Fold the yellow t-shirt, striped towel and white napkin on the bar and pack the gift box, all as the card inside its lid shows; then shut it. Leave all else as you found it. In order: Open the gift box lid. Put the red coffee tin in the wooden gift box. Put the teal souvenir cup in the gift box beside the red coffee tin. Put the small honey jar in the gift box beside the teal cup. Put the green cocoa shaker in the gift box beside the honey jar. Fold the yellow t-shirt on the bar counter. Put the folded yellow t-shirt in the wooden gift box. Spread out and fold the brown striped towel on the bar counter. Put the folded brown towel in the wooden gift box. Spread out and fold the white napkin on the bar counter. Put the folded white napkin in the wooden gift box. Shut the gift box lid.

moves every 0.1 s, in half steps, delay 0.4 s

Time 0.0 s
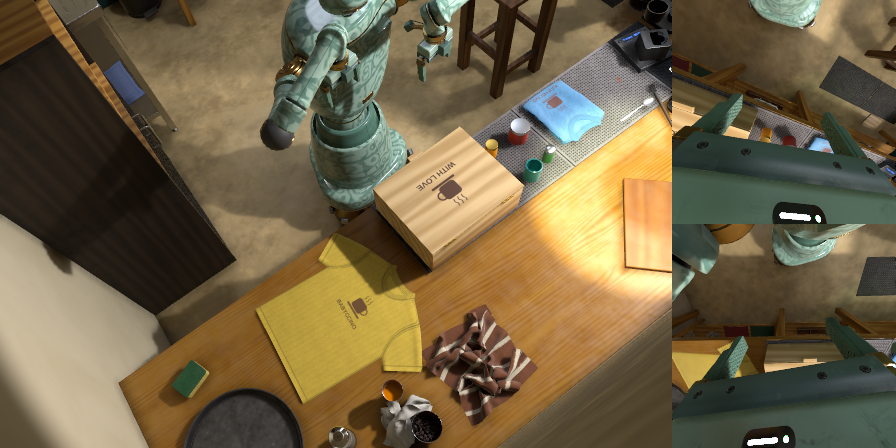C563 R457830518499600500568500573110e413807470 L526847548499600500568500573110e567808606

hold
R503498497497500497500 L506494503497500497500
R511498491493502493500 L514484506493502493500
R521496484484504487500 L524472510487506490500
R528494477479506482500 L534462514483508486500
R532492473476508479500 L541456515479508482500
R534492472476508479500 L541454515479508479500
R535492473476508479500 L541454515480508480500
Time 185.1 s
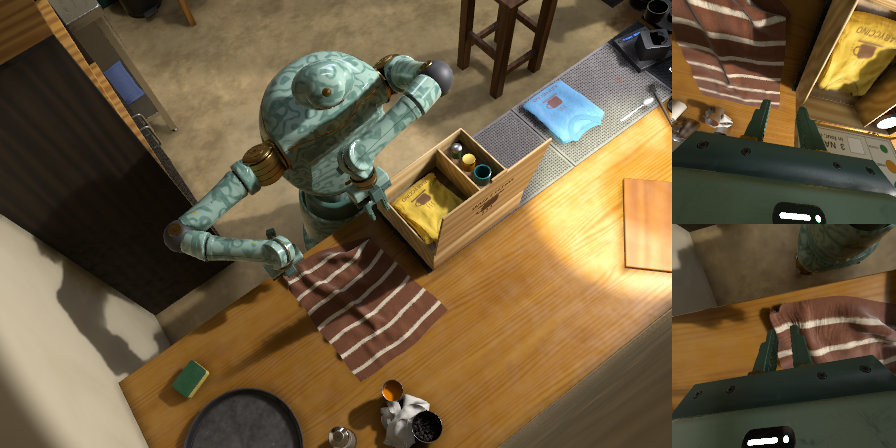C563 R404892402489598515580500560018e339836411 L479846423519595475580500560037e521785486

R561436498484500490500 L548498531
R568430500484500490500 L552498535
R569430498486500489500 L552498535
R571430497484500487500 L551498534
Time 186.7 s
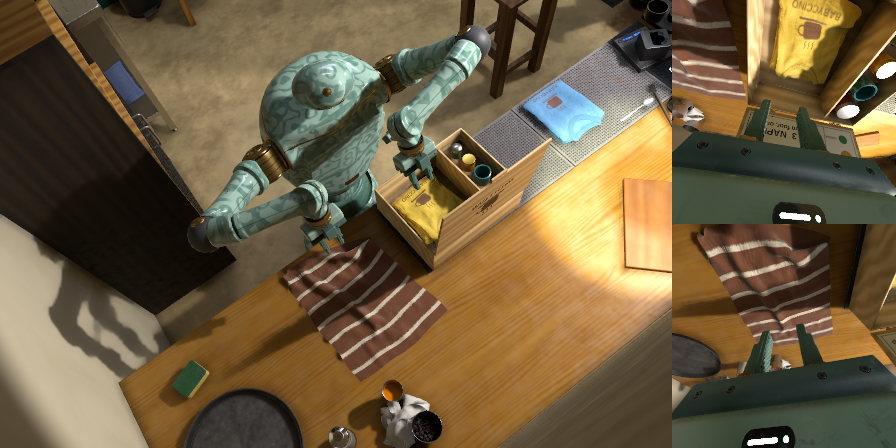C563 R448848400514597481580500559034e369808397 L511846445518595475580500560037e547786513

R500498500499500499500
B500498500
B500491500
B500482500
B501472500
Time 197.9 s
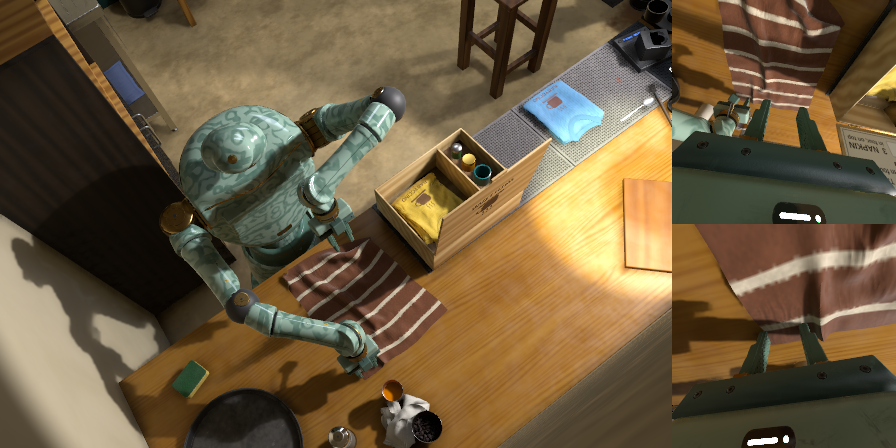C563 R461910328512597481580502559042e386841359 L454846401519595475580500560037e490786469

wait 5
R500508500500500500494
R501508501
R504508504500500500490
R506510506
R506508506501500501492
R507508507
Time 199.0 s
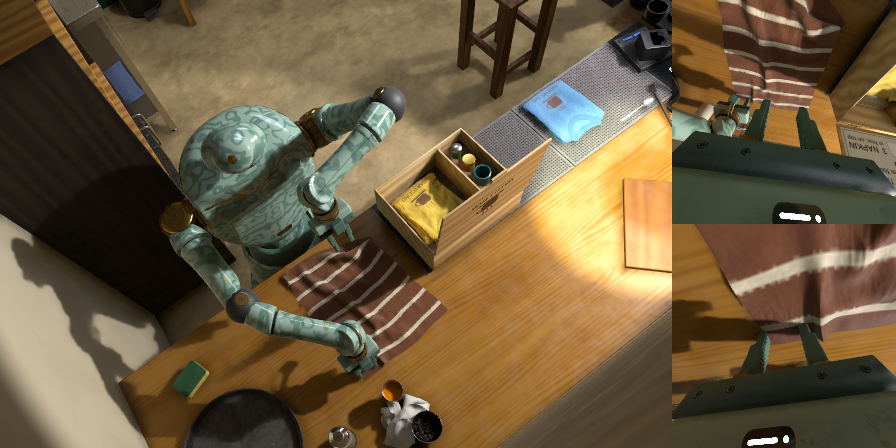C563 R462910328512597480580502559042e386841359 L454846401519595475580500560037e490786469

R506510506500500500494
R506510506
R507508507500500500491
R511510511501500501491
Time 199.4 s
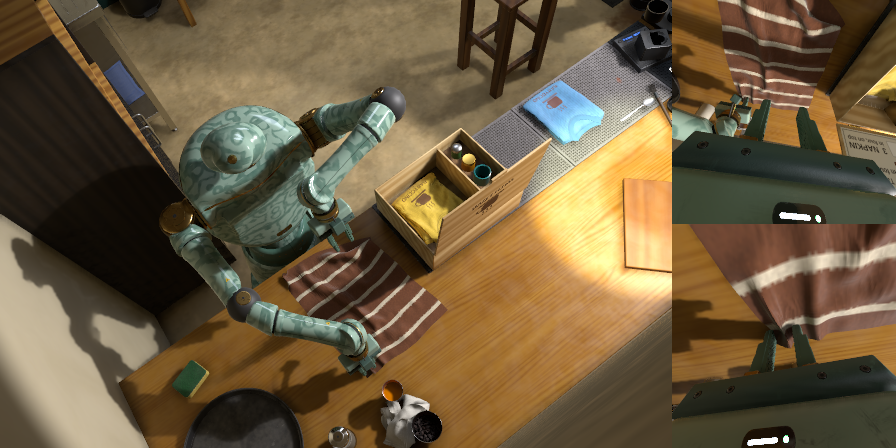C563 R462910329512597480581502559024e388842360 L454845401519595475580500560037e490786469

R511510511500500500495
R506508508501498499495
hold
hold
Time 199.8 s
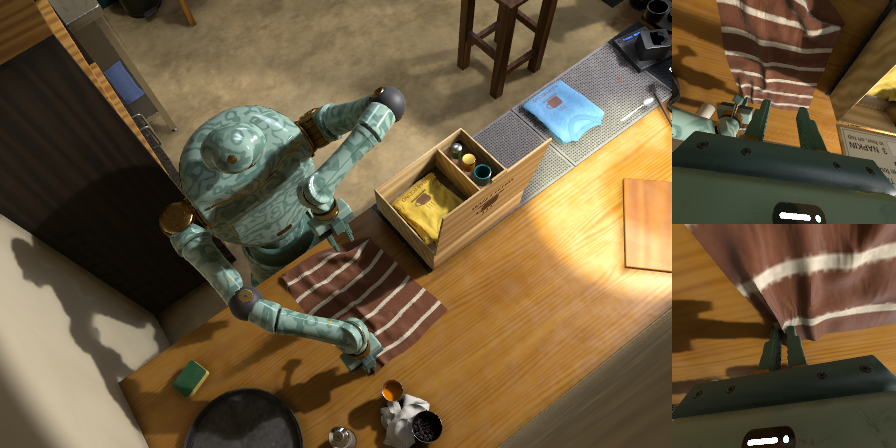C563 R464910330512597480581502559009e389842361 L454845401519595475580500560037e490786469

hold
hold
hold
hold
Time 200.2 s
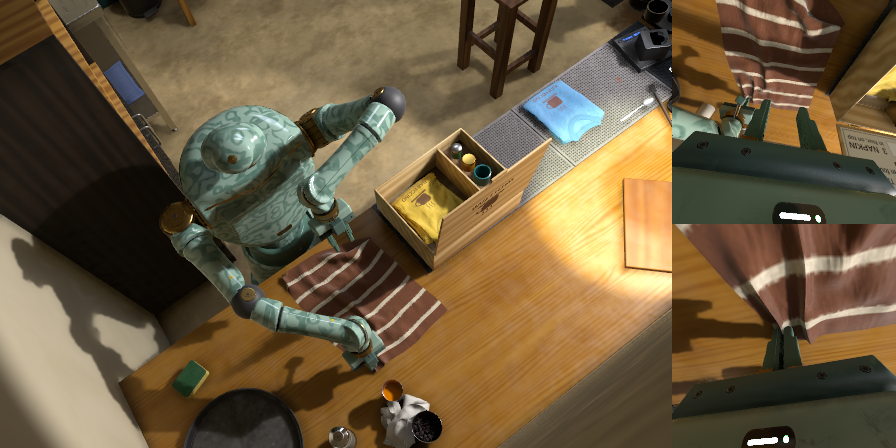C563 R465910331512597480580502560003e390842362 L454846401519595475580500560037e490786469

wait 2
R493496499
R483492494504500499500
R469492483
R457494478
R450496473
R449498472
R449498472
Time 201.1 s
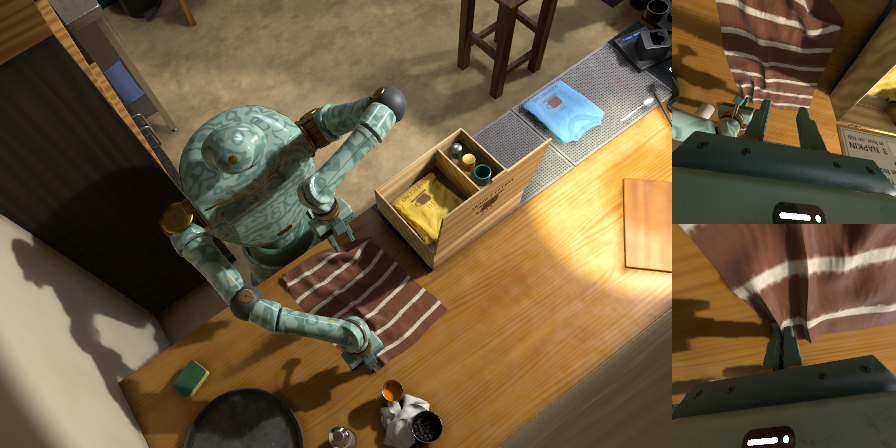C563 R464909330513597481580501560003e388841360 L454846401519595475580500560037e490786469

R450498473
R449498472
R449498472
R450498470
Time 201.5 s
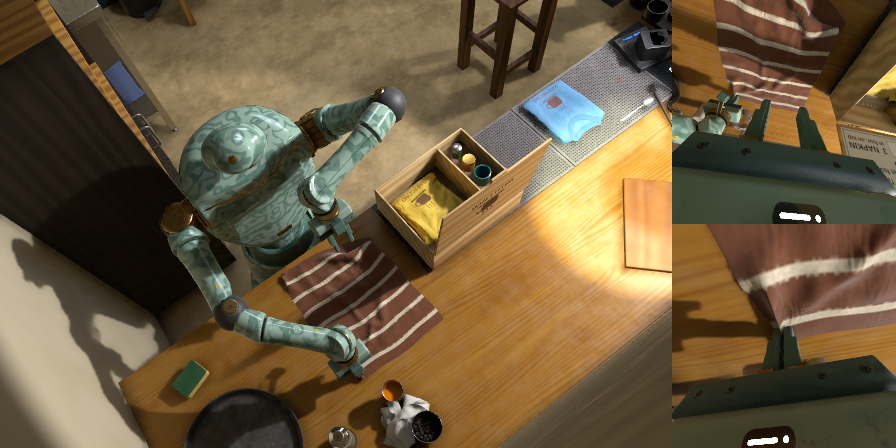C563 R454908325513598482580500560003e378839353 L454846401519595475580500560037e490786469

R452498472
R460498478
R472498486
R484498493
